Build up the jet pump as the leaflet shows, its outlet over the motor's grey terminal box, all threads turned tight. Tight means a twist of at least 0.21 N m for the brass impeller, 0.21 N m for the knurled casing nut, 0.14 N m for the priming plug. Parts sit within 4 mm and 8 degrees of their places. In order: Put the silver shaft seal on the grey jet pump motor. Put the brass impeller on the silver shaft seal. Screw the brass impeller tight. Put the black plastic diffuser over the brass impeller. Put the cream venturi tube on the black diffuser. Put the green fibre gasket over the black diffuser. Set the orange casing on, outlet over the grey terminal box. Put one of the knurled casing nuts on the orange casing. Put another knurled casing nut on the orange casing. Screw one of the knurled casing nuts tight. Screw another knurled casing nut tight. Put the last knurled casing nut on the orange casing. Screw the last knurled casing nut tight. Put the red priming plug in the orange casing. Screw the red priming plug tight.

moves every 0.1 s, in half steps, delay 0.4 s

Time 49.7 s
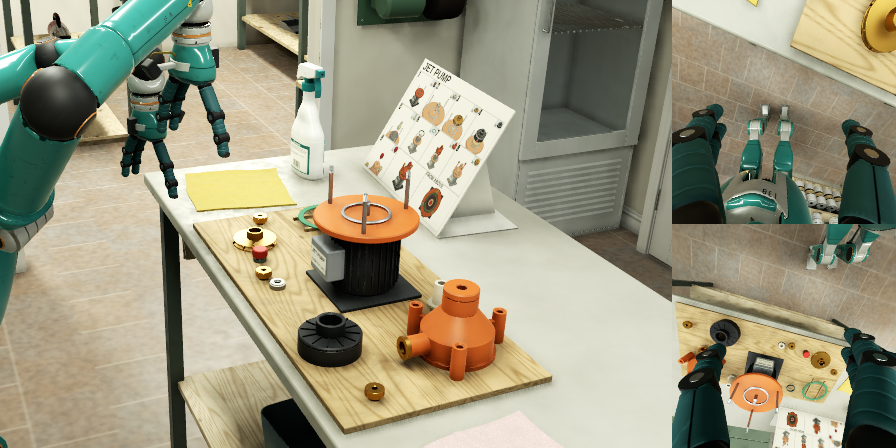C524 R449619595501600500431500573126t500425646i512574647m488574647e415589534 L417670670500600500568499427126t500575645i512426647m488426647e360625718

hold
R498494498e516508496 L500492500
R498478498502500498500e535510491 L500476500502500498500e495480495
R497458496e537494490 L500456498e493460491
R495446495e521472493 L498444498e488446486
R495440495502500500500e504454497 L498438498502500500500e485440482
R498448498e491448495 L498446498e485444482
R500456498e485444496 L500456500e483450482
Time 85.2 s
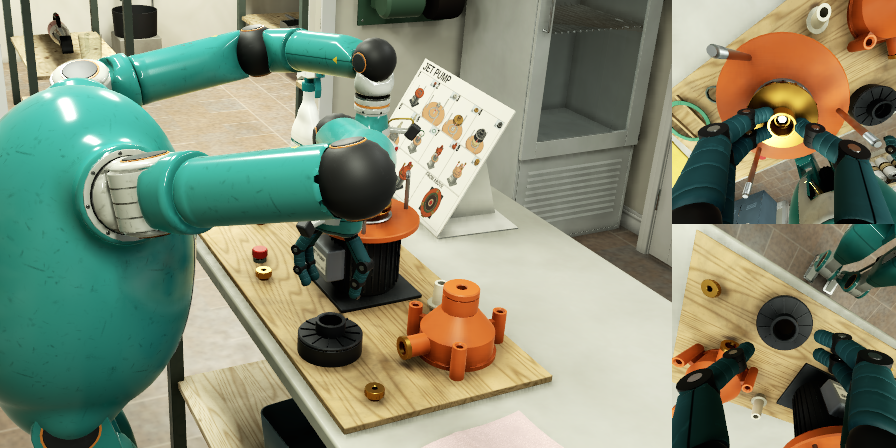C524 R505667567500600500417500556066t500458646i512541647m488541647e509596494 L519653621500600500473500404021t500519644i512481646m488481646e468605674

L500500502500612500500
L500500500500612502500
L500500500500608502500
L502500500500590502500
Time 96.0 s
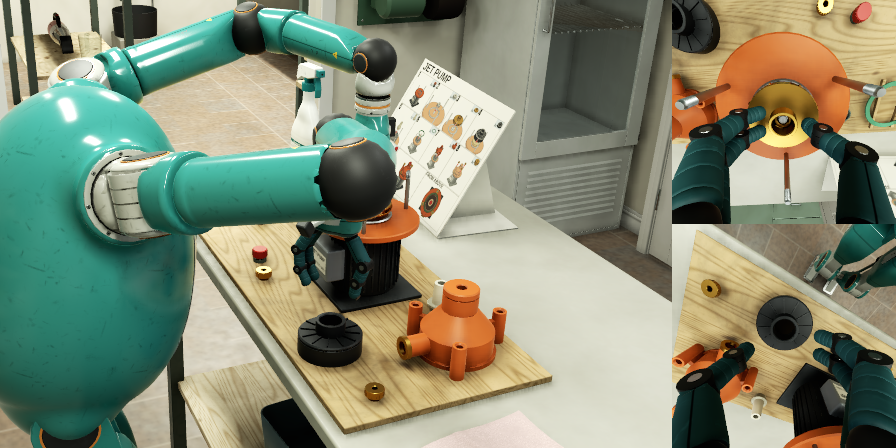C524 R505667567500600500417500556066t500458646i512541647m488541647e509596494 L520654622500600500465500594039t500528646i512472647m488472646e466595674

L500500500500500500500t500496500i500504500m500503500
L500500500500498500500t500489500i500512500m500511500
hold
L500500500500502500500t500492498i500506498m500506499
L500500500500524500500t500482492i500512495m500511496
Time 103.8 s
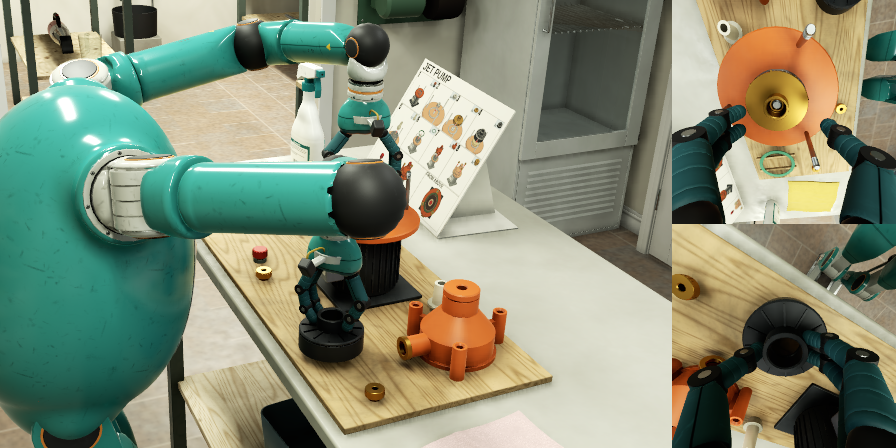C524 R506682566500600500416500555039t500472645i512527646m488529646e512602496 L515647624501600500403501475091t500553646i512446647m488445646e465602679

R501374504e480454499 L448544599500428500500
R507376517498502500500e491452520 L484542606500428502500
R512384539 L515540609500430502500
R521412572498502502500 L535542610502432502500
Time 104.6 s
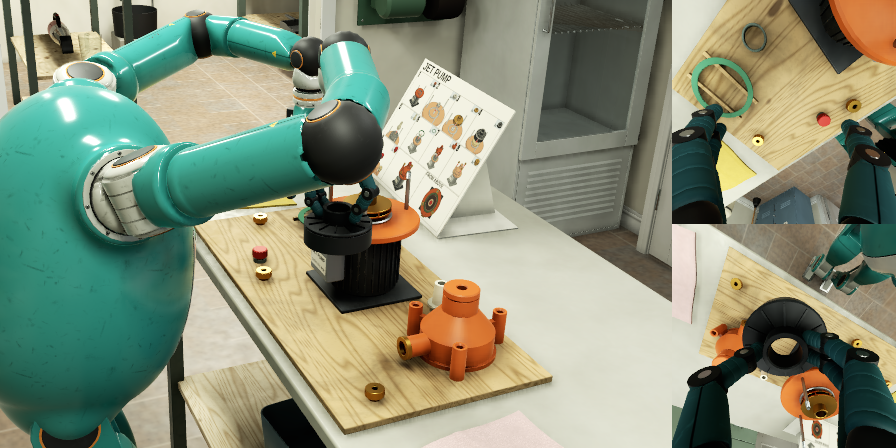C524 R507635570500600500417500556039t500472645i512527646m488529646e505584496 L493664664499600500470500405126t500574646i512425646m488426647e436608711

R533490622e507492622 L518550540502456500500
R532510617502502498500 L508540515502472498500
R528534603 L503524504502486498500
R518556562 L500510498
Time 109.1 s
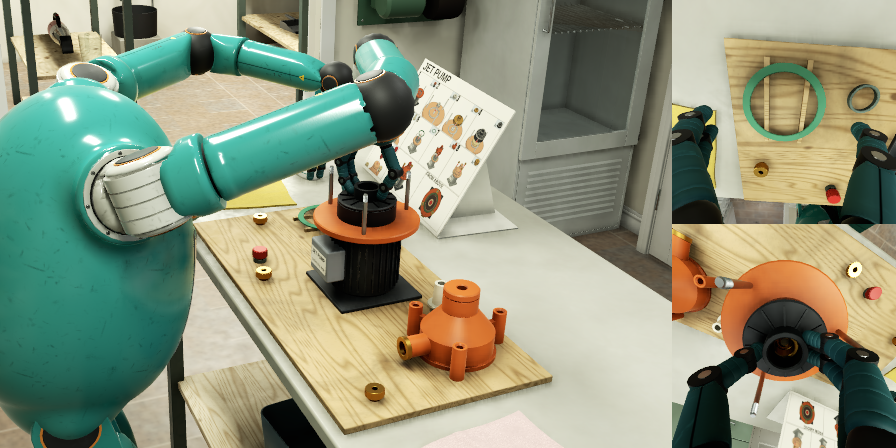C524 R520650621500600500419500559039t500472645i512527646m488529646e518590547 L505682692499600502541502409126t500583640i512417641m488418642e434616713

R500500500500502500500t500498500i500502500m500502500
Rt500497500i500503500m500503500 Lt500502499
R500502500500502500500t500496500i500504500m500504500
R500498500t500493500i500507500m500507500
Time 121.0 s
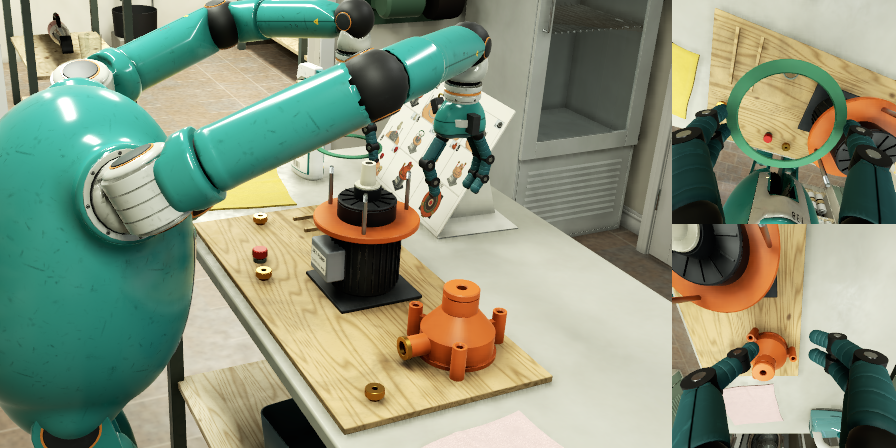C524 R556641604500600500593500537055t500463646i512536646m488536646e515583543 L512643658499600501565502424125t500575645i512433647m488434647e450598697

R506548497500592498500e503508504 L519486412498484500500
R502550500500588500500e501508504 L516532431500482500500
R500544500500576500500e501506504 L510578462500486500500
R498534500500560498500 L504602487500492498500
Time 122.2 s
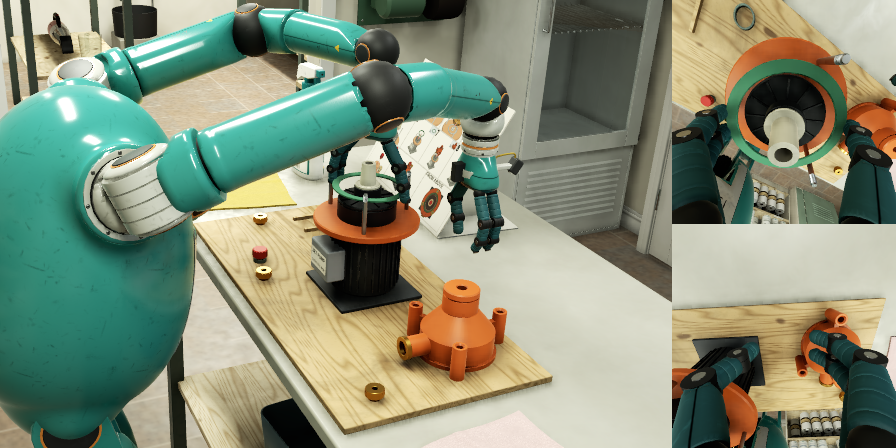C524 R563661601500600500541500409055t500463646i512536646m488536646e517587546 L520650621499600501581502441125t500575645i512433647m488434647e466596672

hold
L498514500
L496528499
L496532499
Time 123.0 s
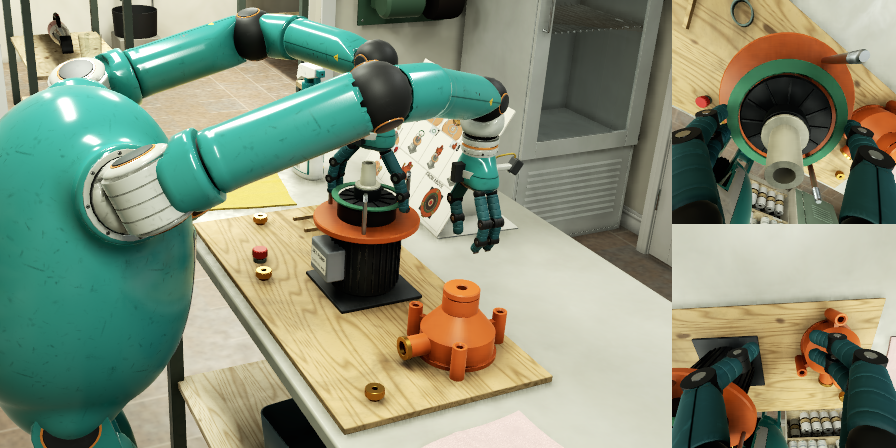C524 R563661601500600500541500409055t500463646i512536646m488536646e517587545 L519655621499600501582502442125t500576645i512434647m488434647e466598673

hold
hold
L500500500500502500500t500495502i500504501m500504501
Lt500498501i500501501m500501501
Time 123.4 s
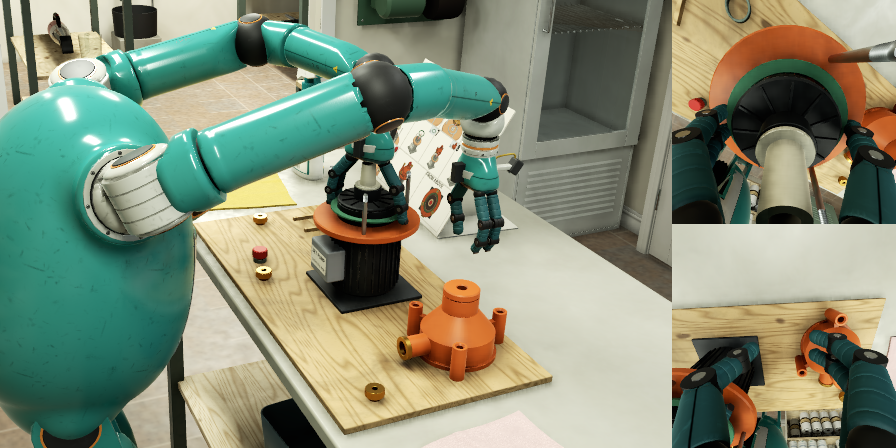C524 R563661601500600500541500409055t500463646i512536646m488536646e517587546 L519660621499600501581502442125t500576645i512434647m488434646e467600674

L500500500500502500500t500501500i500499500m500499500
L500498500500504500500t500502500i500498500m500498500
L500482500t500503499i500497500m500497500
L500464500t500504498i500496500m500496500
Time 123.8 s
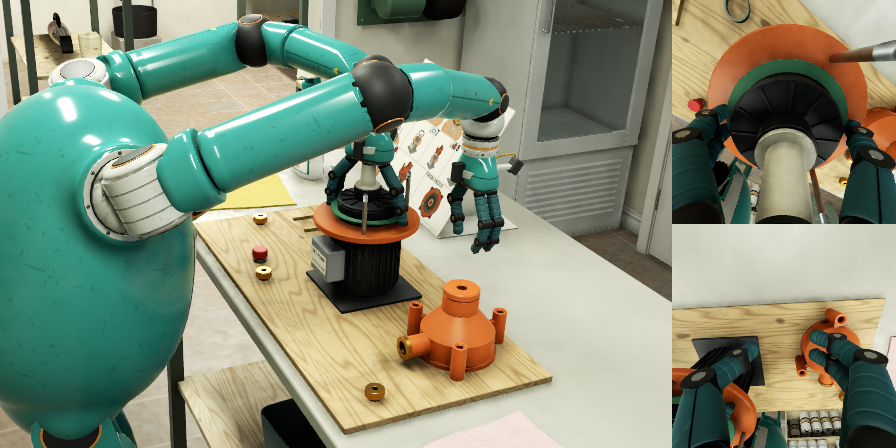C524 R563661601500600500541500409055t500463646i512536646m488536646e517587546 L519660621499600501581502441125t500576645i512434647m488434646e467601674

L500450500t500505497i500490497m500489497
L500442498t500502498
L500432500t500499500
L498424500i500496498
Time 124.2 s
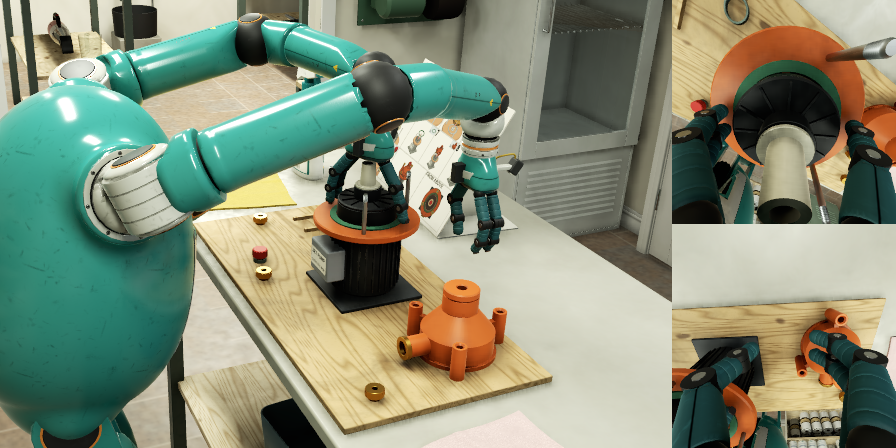C524 R563661601500600500541500409055t500463646i512536646m488536646e517587546 L519658621499600501580502440126t500578644i512430647m488431646e467600674

L498432500i500497499
L500448498i500499500
L500472500
hold
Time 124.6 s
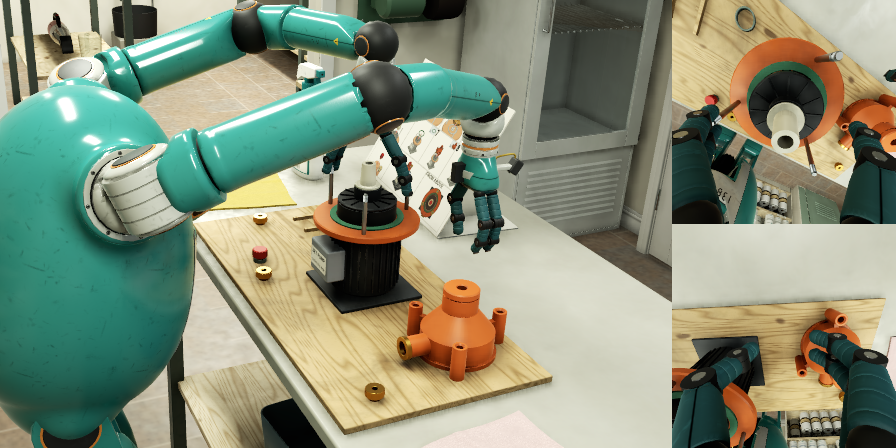C524 R563661601500600500541500409055t500463646i512536646m488536646e517587546 L519644621499600501580502440126t500581642i512422644m488421644e466594672

L500500500
hold
R501500496502500498500 L499502494t500495503i500505503m500503502
R511508476505500493500 L490514475497504496500t500487503i500513503m500511503
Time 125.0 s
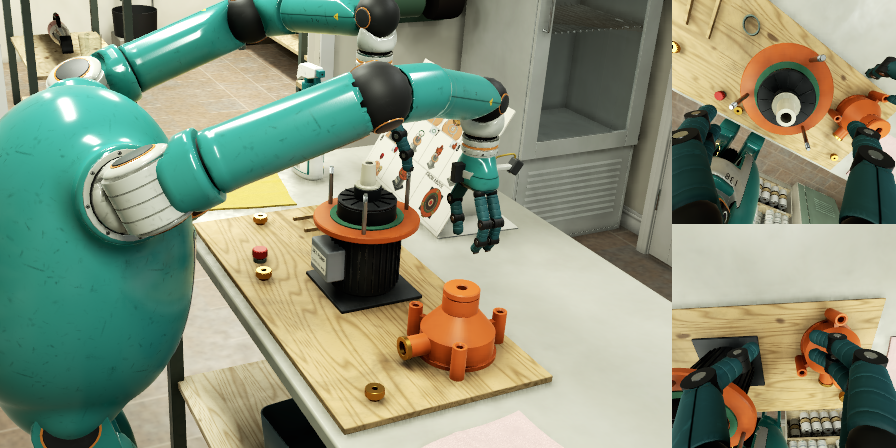C524 R563661601500600500541500409055t500463646i512536646m488536646e517587546 L519635621499600501580502440126t500580643i512421644m488421644e465589670

R521516452506500487500 L480528448497510492500i500513502m500511503
R531522426509500478500 L468542422496514488500i500512501m500510502
R535526414512500474500e492484410 L461550403494516487500t500498500i500511500m500513501
R531524422511500478500 L462556397494518485500t500496500i500511500m500512500
R523518442508500485500 L468558396493520483500t500492500i500511500m500511500
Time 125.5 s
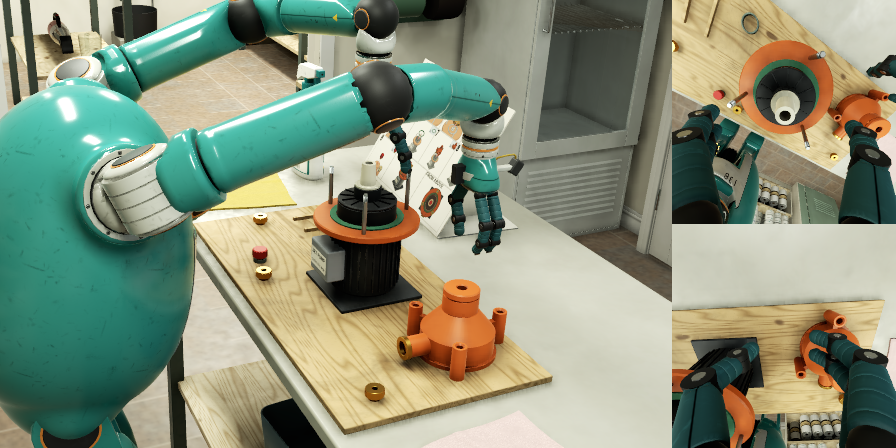C524 R564662599502600501541500409055t500463646i512536646m488536646e517586543 L518636619500600501579501439126t500575645i512425646m488424645e465589670

R517512465504500489500e497512454 L491562398493522481500t500492500i500511500m500510500
R509508480503500493500e501514469 L517564402495522481500t500492500i500511500m500511500
R505504491 L549562412495522481500t500493500i500511500m500511500
L573560424495520481500t500492500i500512500m500511500
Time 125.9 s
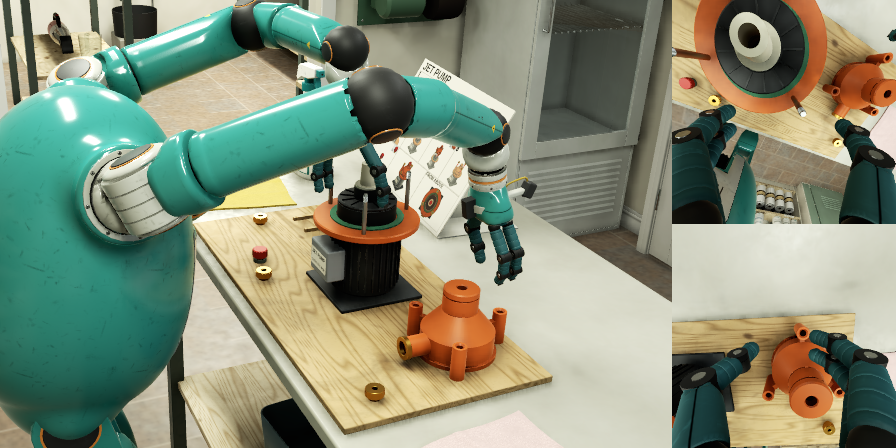C524 R571667583518598508541500409055t500463646i512536646m488536646e515584525 L511646599509599496571491430109t500566646i512441647m488440647e467592666

L587554434497518480500t500491500i500510500m500511500
L588554442499516482500t500491500i500505500m500505500
L576544452498514484500t500491500i500503500m500505500
L561534462498512486500t500491500m500503500
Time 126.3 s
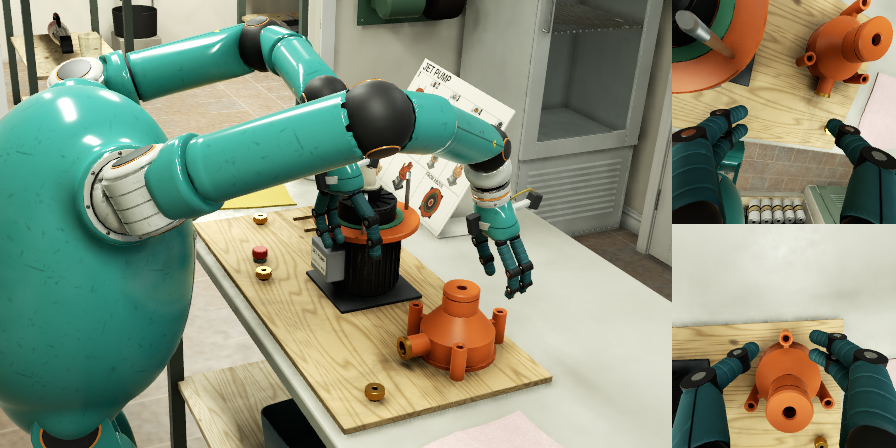C524 R573669578523597511541500409055t500463646i512536646m488536646e515586519 L513660578522597490557479420086t500556646i512454647m488452647e473599654

L541520478498508490500t500491500
L523510488499504494500t500499499i500504499m500504499
L512504496t500498500i500501500m500501500
L504502499500500498500t500497500i500502500m500502500
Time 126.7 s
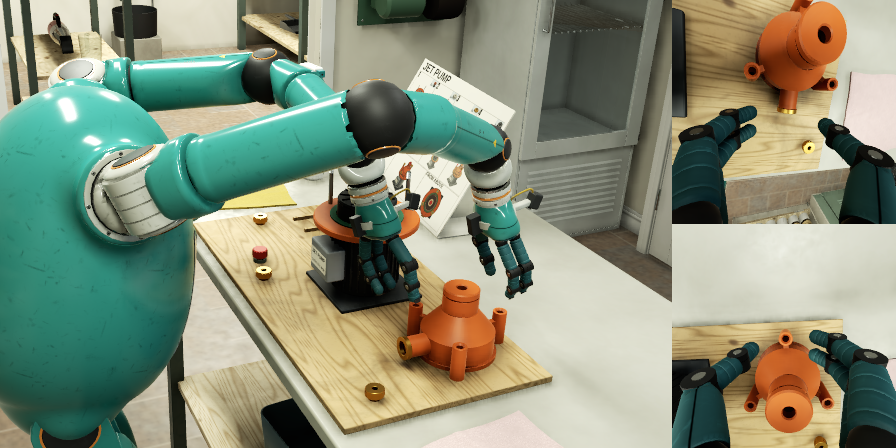C524 R574669578524597511541500409055t500463646i512536646m488536646e515586519 L531671565532594485544472415067t500546646i512463647m488461647e475609639

Lt500493499i500503500m500504500
Lt500498500i500499500m500499500
hold
Lt500502500
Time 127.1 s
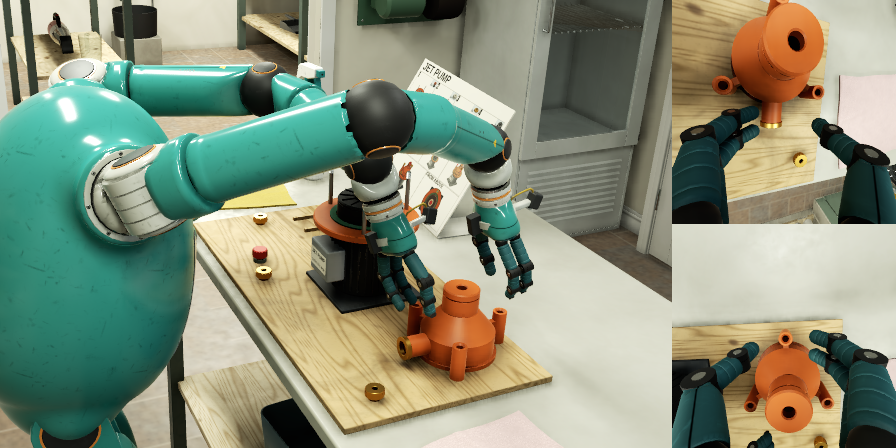C524 R574669578524597511541500409055t500463646i512536646m488536646e515586519 L536674561535592483539469413058t500540646i512465646m488465646e475612633

R500502500t500504500i500496500m500496500 L500502500t500495500i500505500m500505500
R500512500t500511500i500489500m500489500 L500512498t500497500i500502500m500503500
R500524500t500504500i500497500m500497500 L497528496t500494499i500505499m500505499
R500540500t500502500i500498500m500498500 L495544497t500499500i500501500m500501500
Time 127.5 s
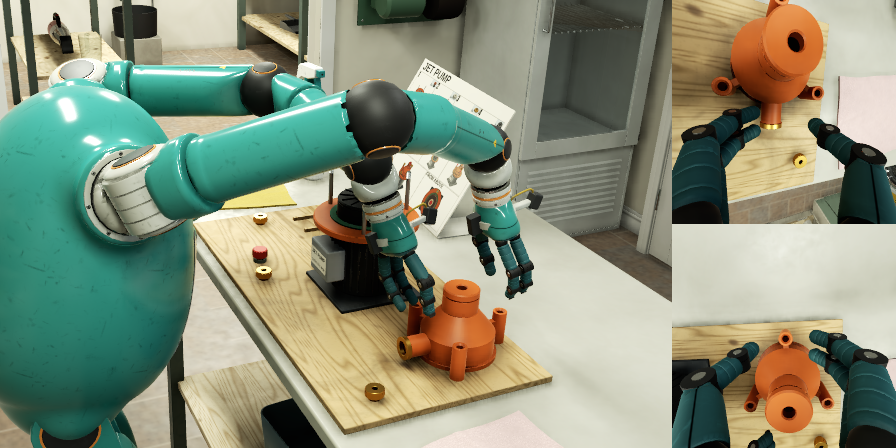C524 R574669578524597511541500409055t500463646i512536646m488536646e515586519 L537674561536592483539469413054t500536646i512465647m488465647e475612634

R500548500t500501500i500499500m500499500 L495552497t500496500i500503500m500503500
R500552500t500505499i500496499m500496499 L498554498t500499500i500501500m500501500
R500546500t500504500i500497500m500497500 L500552500t500497500i500502500m500502500
R500538500t500501500i500499500m500499500 L500542500t500501500i500501500
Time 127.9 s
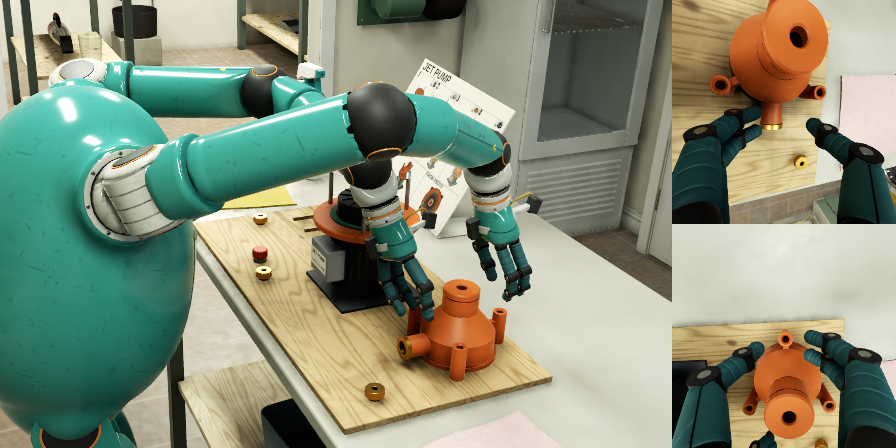C524 R574671578524597511541500409042t500470646i512529647m488529647e516587519 L536677561536592483539469413048t500533646i512468646m488468647e475614633

R500528500t500504499i500497500m500497500 L500530500t500501500
R500514500t500501500i500497500m500497500 L500514500
Rt500502500i500499500m500499500
Rt500505499i500496499m500496499
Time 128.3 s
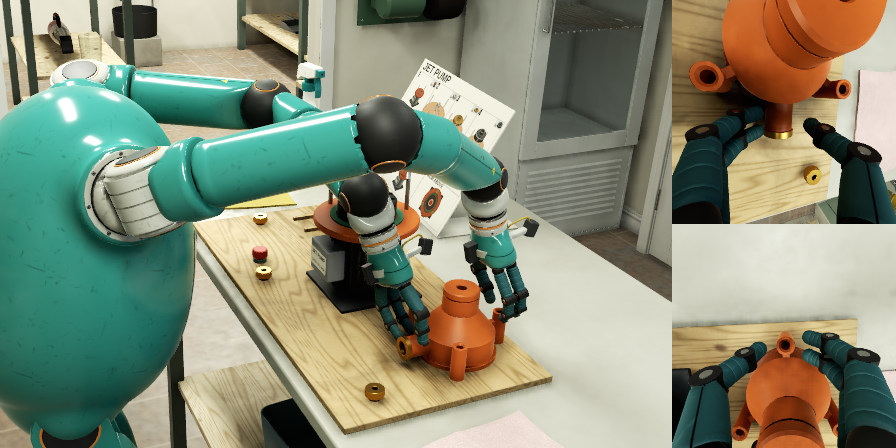C524 R574682578524597511541500409038t500473645i512528646m488528646e518592520 L536688560536592483539469413044t500530645i512470646m488470646e475620632

R500500500t500501500i500499500m500499500 Lm500499500
Rt500503500i500497500m500497500 Lt500496500i500504500m500504500
Rt500503501i500497501m500497501 Lt500495500m500505500
R500500500500498500500i500496501m500496501 L500500500500498500500i500504500
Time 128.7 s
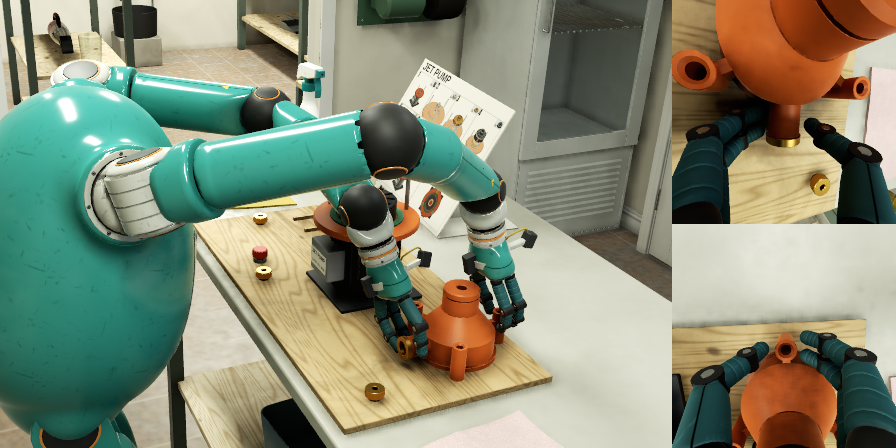C524 R574685578524597511541500409034t500475645i512525646m488525646e519593521 L536692560536592483539469413044t500531645i512470646m488470646e475622632

R500500500500500500500t500504500i500496500m500496500 L500500500500500500500t500495500i500504500m500505500
R500500500500504500500t500505500i500495500m500495500 L500500500502504500500t500495500i500504500m500505500
R500500500500502500500t500505500i500494500m500495500 L500500500500500500500t500495500i500504500
R500500500500498500500t500505500i500495500m500495500 Lt500501500i500504500m500499500
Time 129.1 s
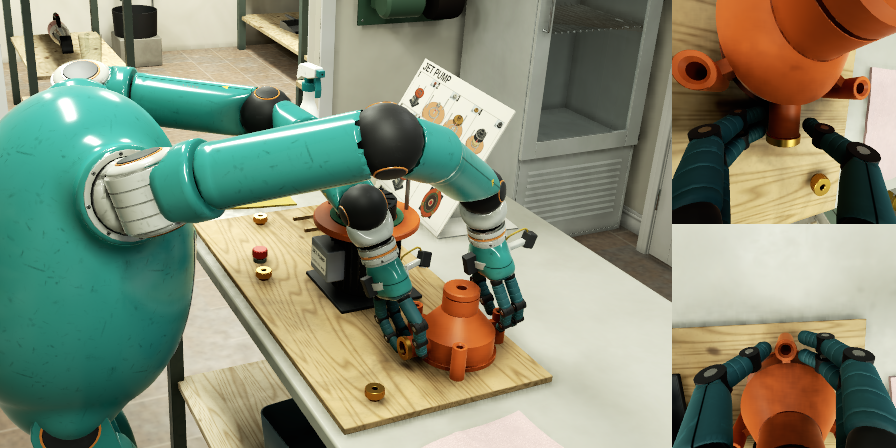C524 R574686578524597511541500409028t500478645i512523646m488523646e519593521 L536692560536592483539469413039t500528645i512473646m488473646e475622632

Rt500499500i500495500m500495500 Lt500501500i500504500
R500500500500502500500t500506498i500495498m500496498 L500502500502502500500t500492498i500504499m500506498
R500500500500500500500t500519491i500486494m500487494 L500502500500500500500t500479492i500514495m500516495
Rt500530484i500478490m500479490 Lt500469485i500522491m500525491
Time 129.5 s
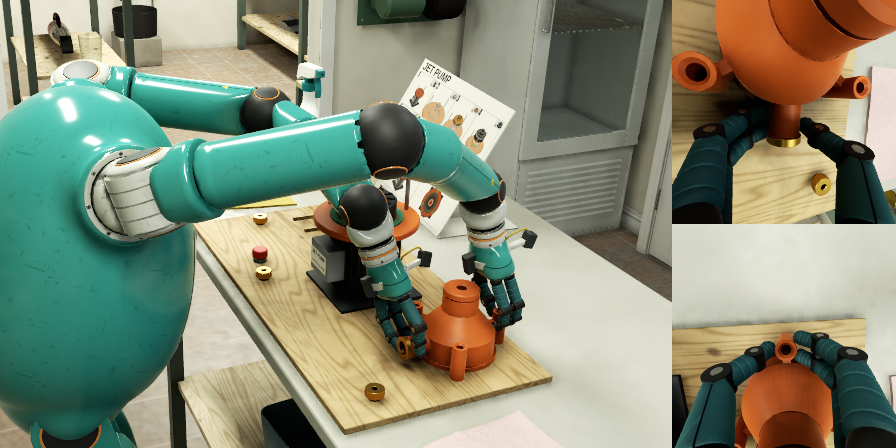C524 R574686578524597511540500408018t500483646i512518647m488518647e519593521 L536692560536592483539469413030t500524646i512477646m488476647e475622632

R500500500500500500500t500532481i500475488m500476489 L500500500t500467483i500525489m500526490
R500498500500502500500 L500500500502502500500m500526490
R502498500500500500500t500529484i500476489m500479491 L500498500500500500500
R502498500500498500500t500526486i500478490m500482492
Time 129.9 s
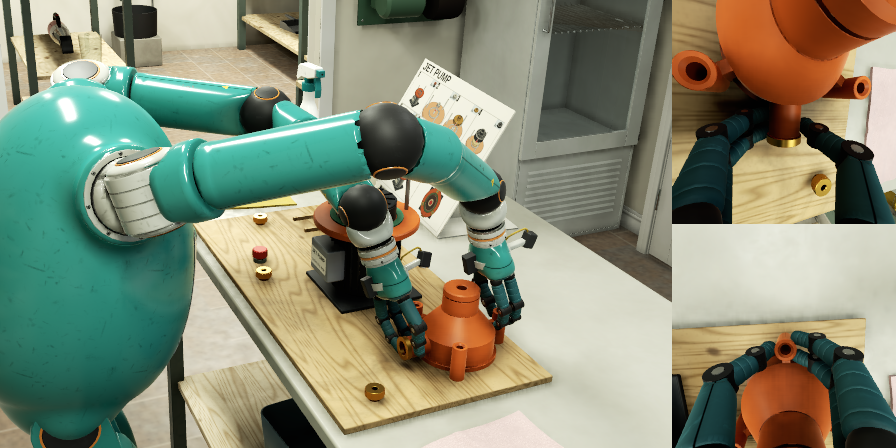C524 R574686578524597511541500409014t500484645i512515647m488515646e519593521 L536692560536592483539469413028t500523645i512479646m488477646e475622632

Rt500524488i500480491m500484493
Rt500526486i500478490m500482492
R502494500t500529483i500475488m500480491e496492503 L500494500
R502490500t500531482i500474487m500478490 L500490500
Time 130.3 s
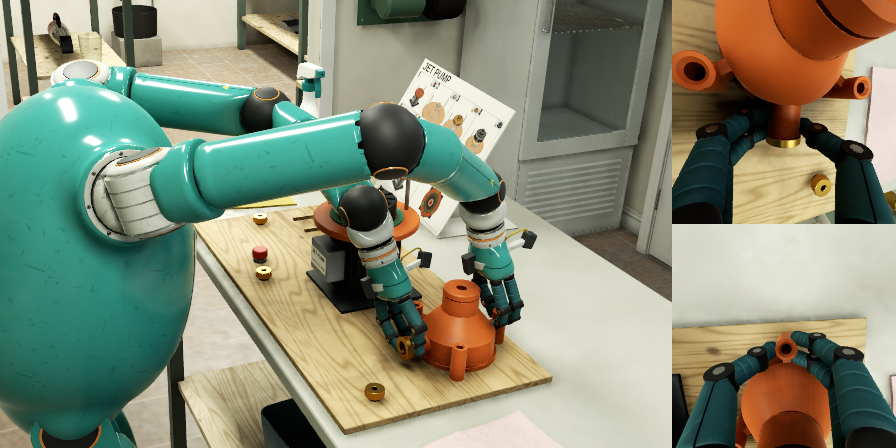C524 R573686578523597510541500409012t500486645i512515646m488513646e519594521 L536692560536592483539469413026t500522645i512479646m488478646e475622632

R502484500 L500486500
R500480502m500479490 L498480500
R498470502 L496470499
R496464503 L496466499
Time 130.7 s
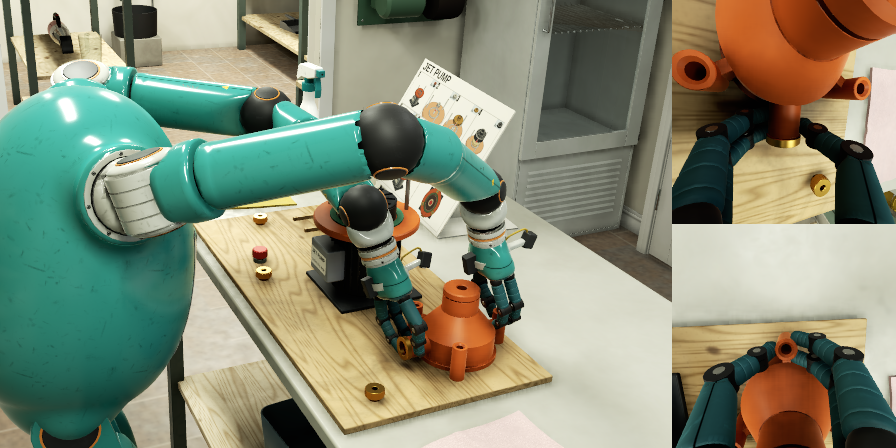C524 R573686578523597510541500409012t500485645i512515646m488513646e519593521 L536692560536592483539469413026t500521645i512479646m488478646e475622632

R496450503 L494450501
R497440505 L492438503
R495434509 L491434507
R492432511 L489434508
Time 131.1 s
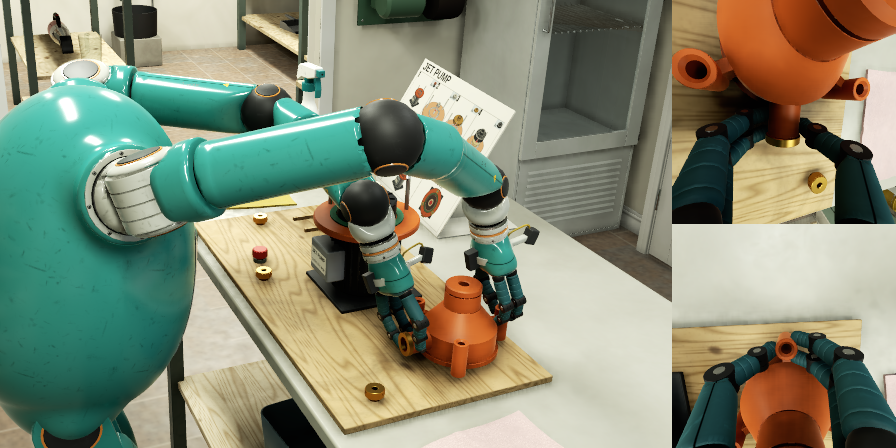C524 R574683577523597510541500409011t500486645i512515647m488513646e518592521 L536690560536592483539469413026t500521645i512479646m488477646e475620632

R490422516e484464500 L488424512
R489410518 L484410515
R487402520500502498500 L482404517
R487400520 L480402517
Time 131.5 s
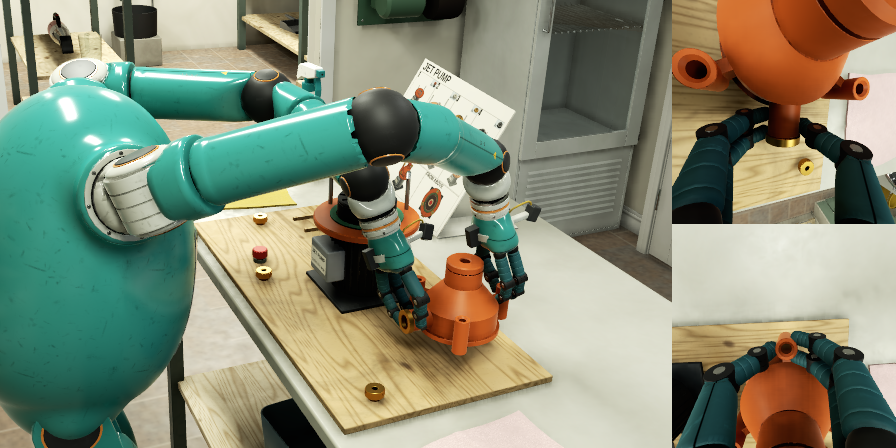C524 R573673578523597510541500409011t500486645i512515647m488513646e516588519 L536679561536592483539469413026t500521645i512479646m488477646e475614634

R487400520 L480404517t500470485m500527489
R487400522e482464515 L481404519
R482404529e480464517 L477406524
R475410538e481466523 L470412531
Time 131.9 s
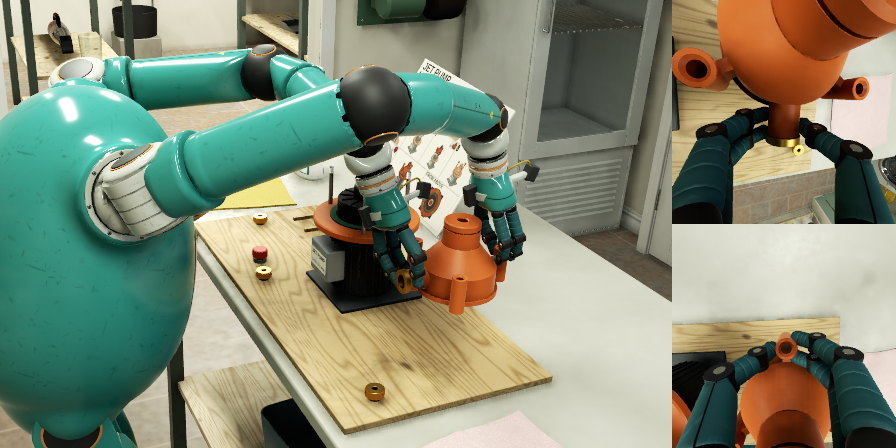C524 R571656581523597510541500409011t500486645i512515647m488513646e512580519 L533662564536592484539469413026t500521645i512479646m488477646e474604639

R467422552e485470533 L461426546
R459438565e486474539 L452444560
R451460574e487476545 L444466569
R447474579e486476553 L440478574
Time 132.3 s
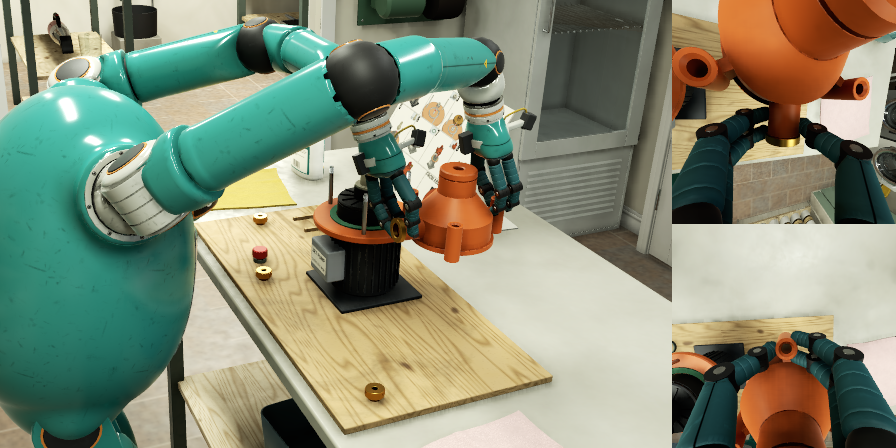C524 R568637586523597510540500409011t500486645i512515647m488513646e509573521 L530643569536592484539469413026t500521645i512479646m488477646e472594643

R445486579e488482556 L439490576
R447488579e488486554 L438490574
R445490579502498498500e486488557 L438494574e460494581
R447492579e485490559 L440496574e455496578
